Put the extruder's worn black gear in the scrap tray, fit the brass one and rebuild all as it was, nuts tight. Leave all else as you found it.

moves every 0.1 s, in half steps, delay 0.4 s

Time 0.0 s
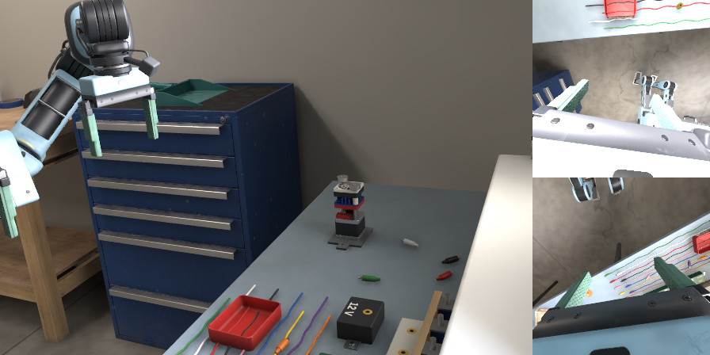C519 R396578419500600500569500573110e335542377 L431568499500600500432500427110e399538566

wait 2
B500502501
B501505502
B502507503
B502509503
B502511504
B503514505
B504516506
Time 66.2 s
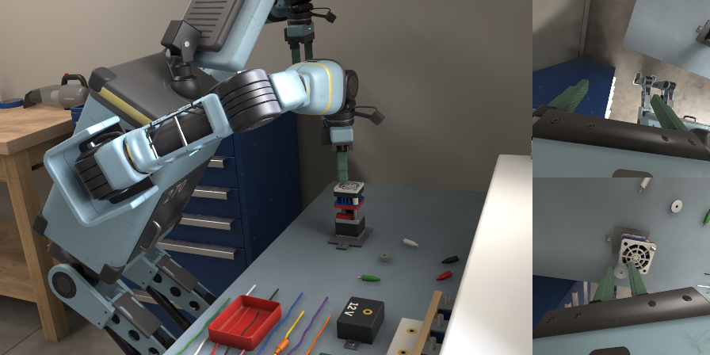C519 R536617568501600500506500400025e488555508 L522568663501600500466500406110e466538711

R498498500500382500500e504512499
R498498500500386500500e500500500
R498498500500390500500
R498498500500388500500
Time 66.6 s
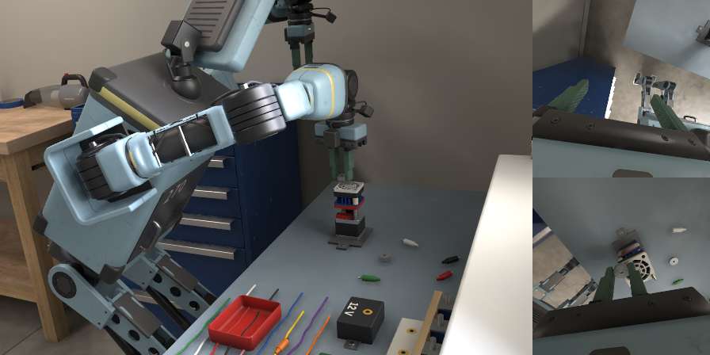C519 R536617568501600500582500443025e490560506 L522568663500600500466500406110e466538711

R498498500500384500500
R498498500500382500500e502510498
R498496500500380500500
R498496500500380500500
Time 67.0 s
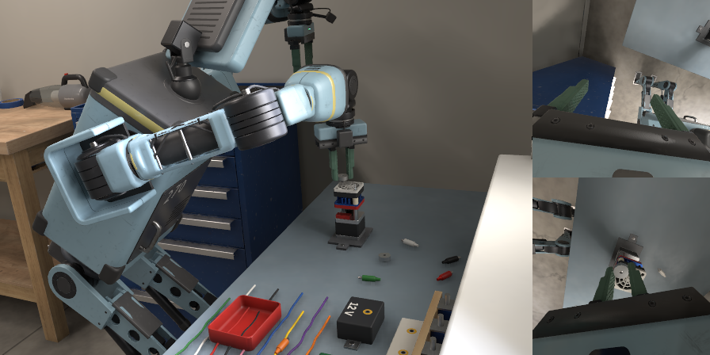C519 R536617568500600500597500525025e490562506 L522568663500600500466500406110e466538711

R500496500500382500500
R500498500500382500500
R500498500500384500500
R500498500500424500500
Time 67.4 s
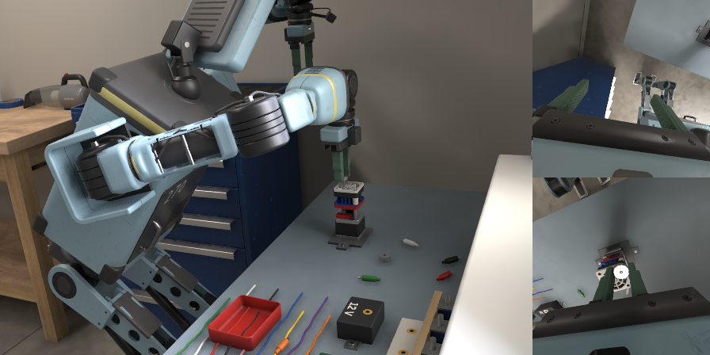C519 R536617568501600500542500591024e491565505 L522568663500600500466500406110e466538711

R500500500500470500500
hold
hold
R500488500e498488502
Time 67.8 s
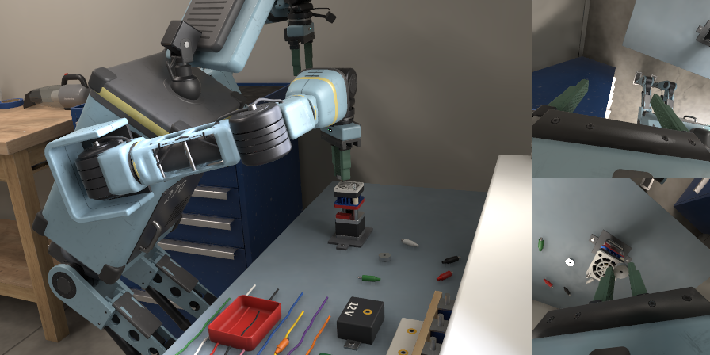C519 R536616568501600500456500590024e492569505 L522568663501600500466500406110e466538711

R498476498498506500500e497478506
R494470485498534500500e491476491
R487470466500566500500e485480467
R477478440502590500500e477482442
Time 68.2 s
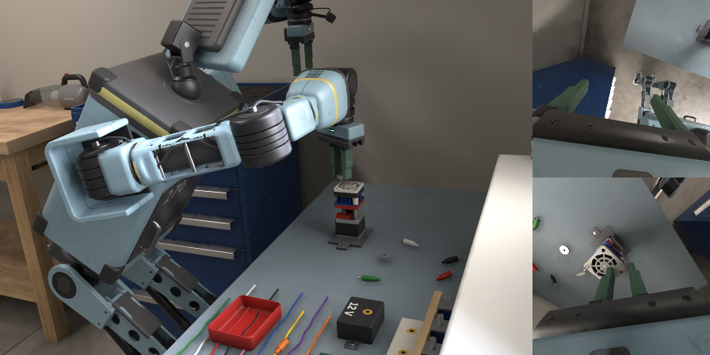C519 R536616568500600500444500583024e492570505 L522568663501600500466500406110e466538711

R466494418500602502500e464484420
R461500409500606502500e456484414
R463502409500608500500e450488416
R464512416500608500500e449492423
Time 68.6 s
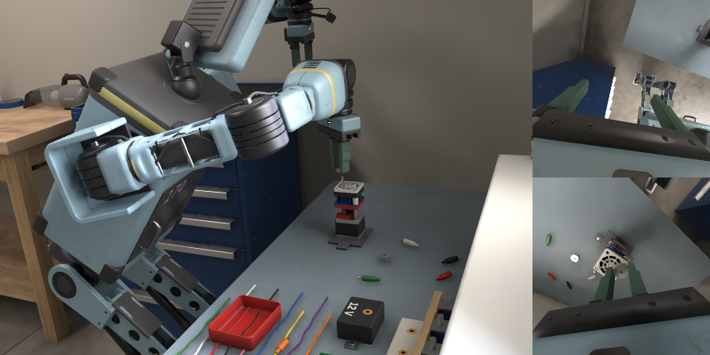C519 R534610565501600500467501594024e490565502 L522568663500600500466500406110e466538711

R465524422500608502500e451496434
R466544432500608502500
R466564442500608500500
R467576448500608500500
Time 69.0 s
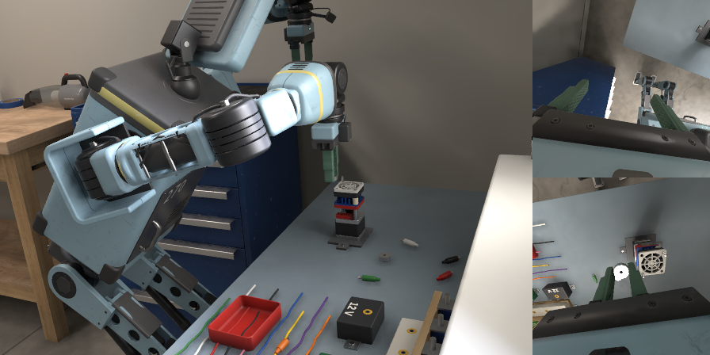C519 R527609546501600500544500590024e481562484 L522568663501600500466500406110e466538711

R469576451500608500500e464520458
R469578451500606500500
R470580455500598500500
R481584469500566500500
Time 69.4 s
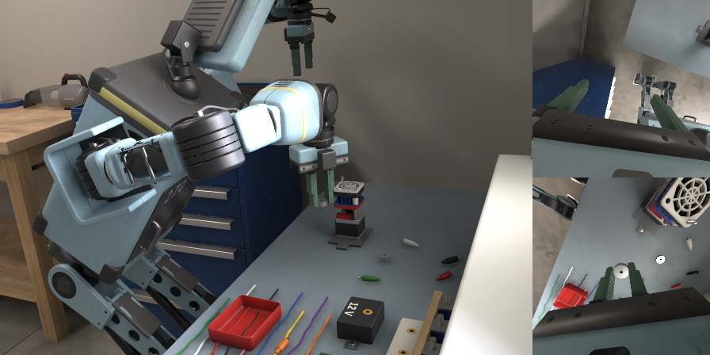C519 R519619530500600500596500528024e471563470 L522568663501600500466500406110e466538711

R492580485500532500500
R499558496500512500500
R500534500
R500514502
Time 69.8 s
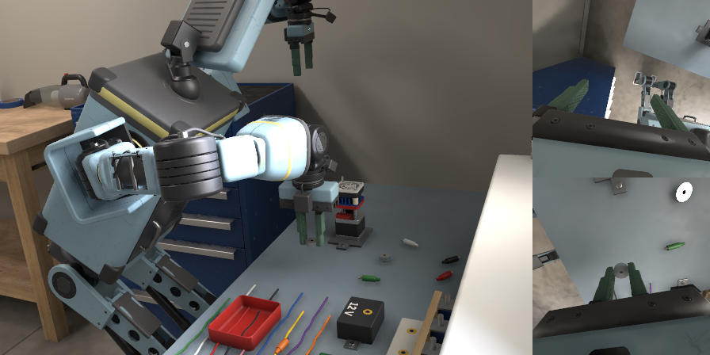C519 R512636520500600500588500452024e463569461 L522568663501600500466500406110e466538711

hold
hold
R500500500500500500511
Re502494502
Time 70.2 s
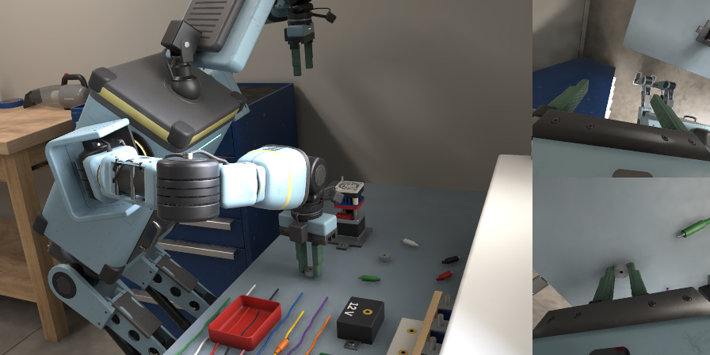C519 R511650518500600500580500440024e463576460 L522568663501600500466500406110e466538711

hold
hold
R500496500
R500482500
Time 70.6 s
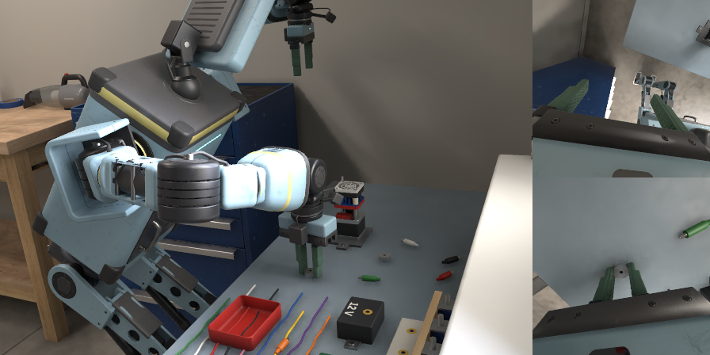C519 R511650518500600500580500440027e463576460 L522568663501600500466500406110e466538711

R502462500
R507436509500510502500
R513418522500524502534
R523414536498540500500e521448532
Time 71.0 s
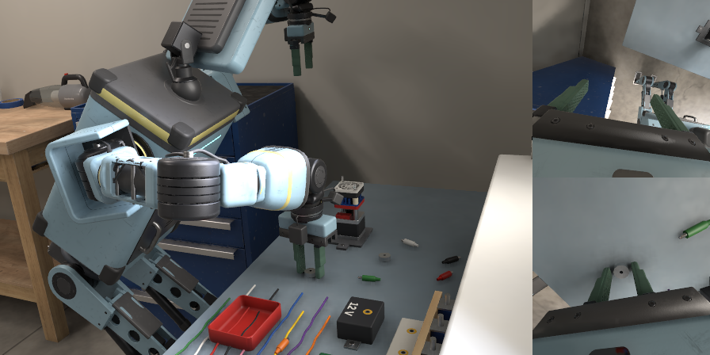C519 R511650518500600500580500440036e463576460 L522568663501600500466500406110e466538711

R529418547498552500500e528446541
R533420552500556500500e531450547
R535424552500558500500e531454551
R538430556500558500500e533456560
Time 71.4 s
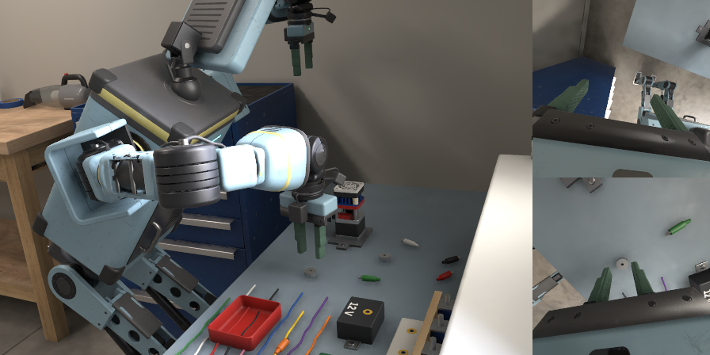C519 R513637520500600500574500433038e464570461 L522568663501600500466500406110e466538711

R541442565500560500500e536460568
R547464574500560500500e541470577
R552484581500560500500
R554496583500558500500
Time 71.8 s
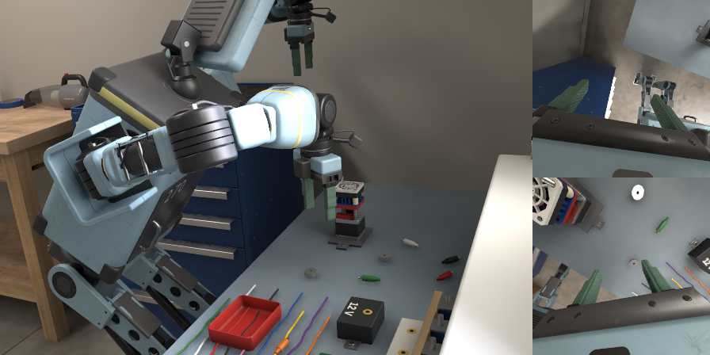C519 R520619531500600500541500409070e470558472 L522568663501600500466500406110e466538711

R551502579500556498500
R538516558500548498500
R523530536500538500500
R512544516500522500500
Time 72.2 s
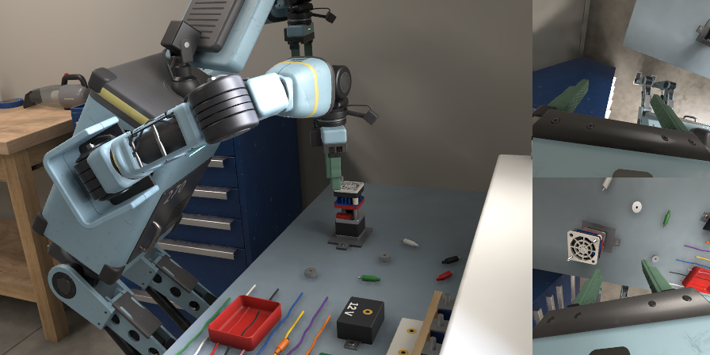C519 R530610547500600500496500400070e479552489 L522568663500600500466500406110e466538711

R503550505
R500542500
R500528498500500498500
R500514500
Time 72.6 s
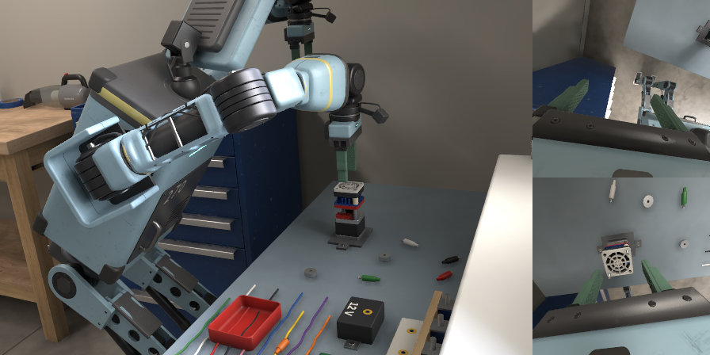C519 R538613560500600500460500408070e486553504 L522568663501600500466500406110e466538711

R500504500500500500500
hold
hold
R500500500500500500480
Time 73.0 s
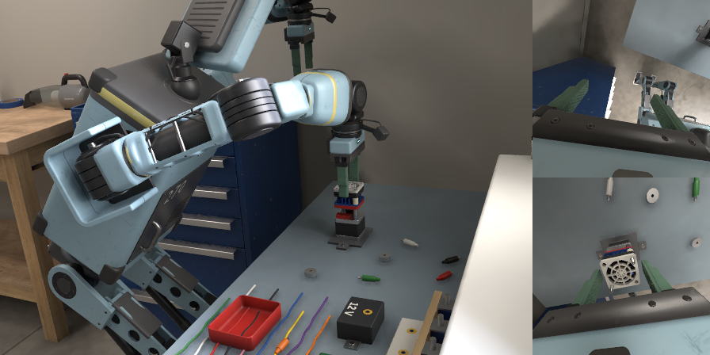C519 R538622561500600500457500410070e488557504 L522568663501600500466500406110e466538711

hold
hold
hold
R500494500
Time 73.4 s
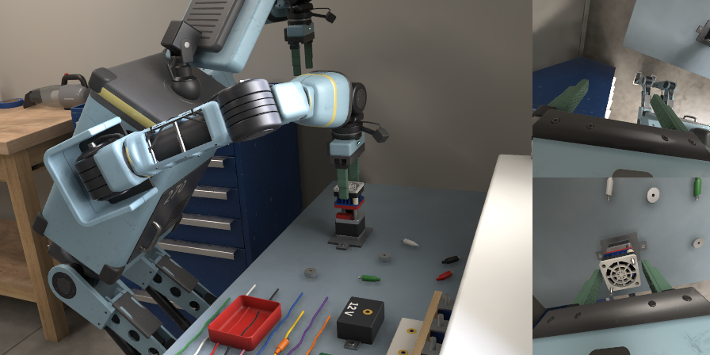C519 R538623561500600500457500410068e488557504 L522568663501600500466500406110e466538711

R500486500
R500470500
R500452498
R494446485
R484456459e475470466
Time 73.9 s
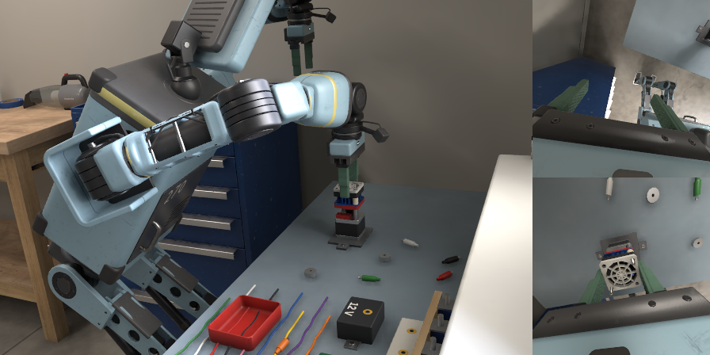C519 R538622561500600500457500410055e488557504 L522568663500600500466500406110e466538711

R474472431
R469488412
R466508406
R467530410
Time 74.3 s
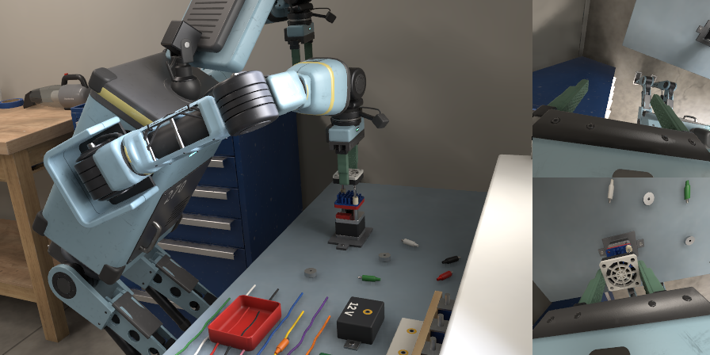C519 R538613560500600500457500410055e486553503 L522568663500600500466500406110e466538711

R475556427
R483582451
R491598468e498538473
R491602476
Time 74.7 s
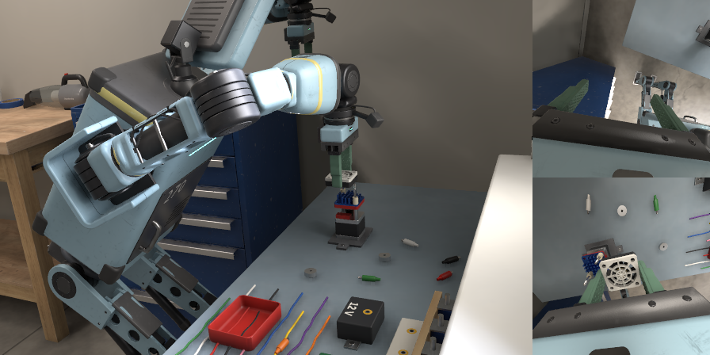C519 R532610542500600500457500410055e478550487 L522568663501600500466500406110e466538711

R493600481
R498594490
R499576496
R500548500
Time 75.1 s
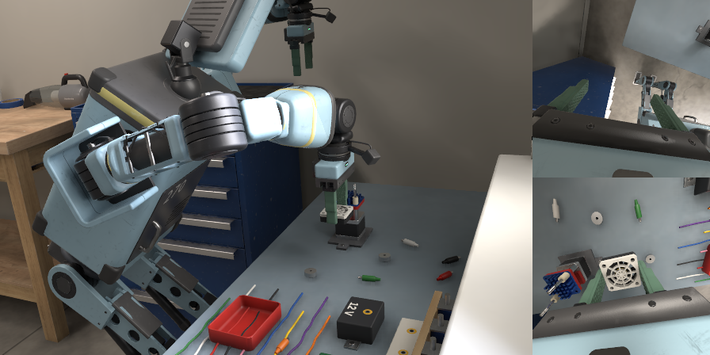C519 R528627530500600500457500410055e474558476 L522568663501600500466500406110e466538711

R500524500
R500508500
hold
hold
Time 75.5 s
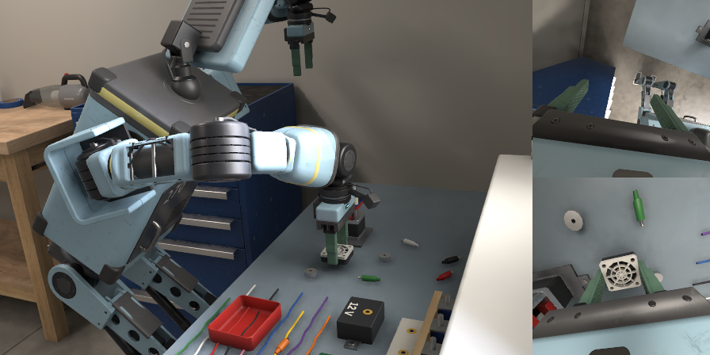C519 R527647527500600500457500410055e476568474 L522568663501600500466500406110e466538711

R500500500500500500515
hold
hold
hold
R500486500
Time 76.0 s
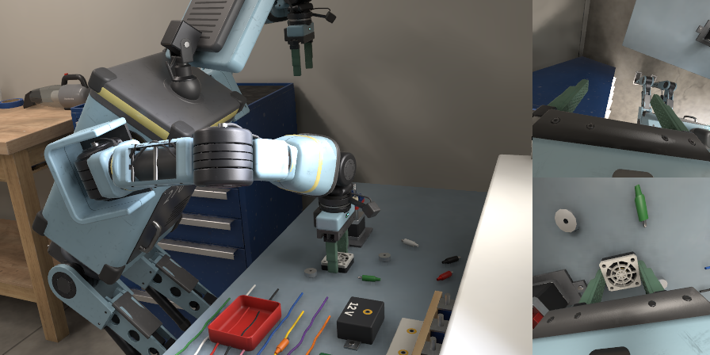C519 R527651527500600500457500410055e477569474 L522568663501600500466500406110e466538711

R500464500
R501436504500506500460e490460502
R504410511500516500460
R505394517500528500463
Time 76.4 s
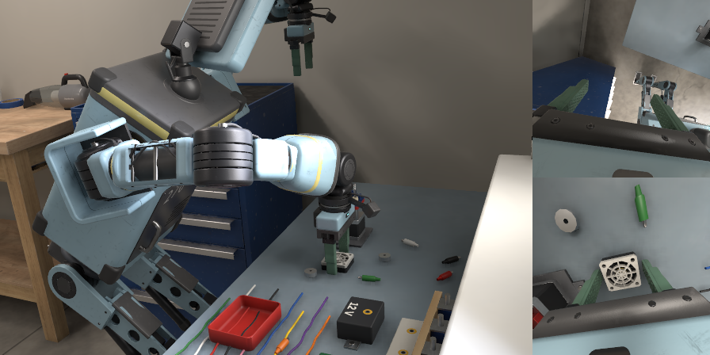C519 R527651527500600500457500410070e477569474 L522568663501600500466500406110e466538711

R507390521500538500500
R514398530500546500500
R524408544500550502500
R537434562500550502500e525460573
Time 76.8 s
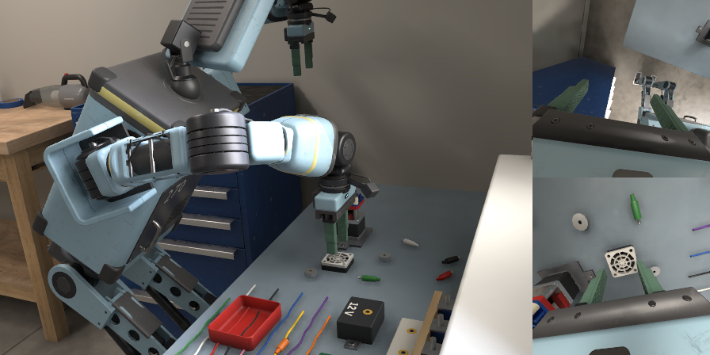C519 R527637528500600500452500412046e475562475 L522568663501600500466500406110e466538711

R552466581500550500500
R553498579500544500500
R540520559500538500500
R523544532500526500500
